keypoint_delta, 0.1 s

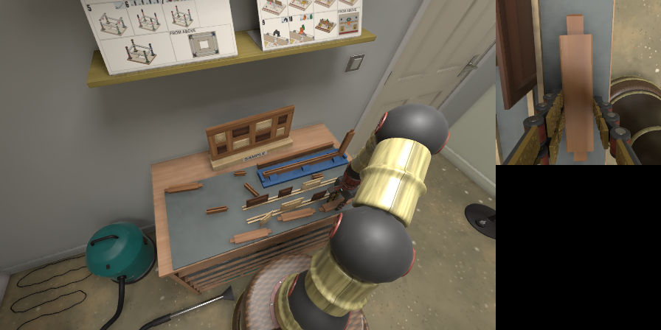R 419 914 475, 1 100 0, 36 0 -93, 35. Camera 949, 0 79 61, 100 0 0

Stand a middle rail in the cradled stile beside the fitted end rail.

R501495500511501468487501533
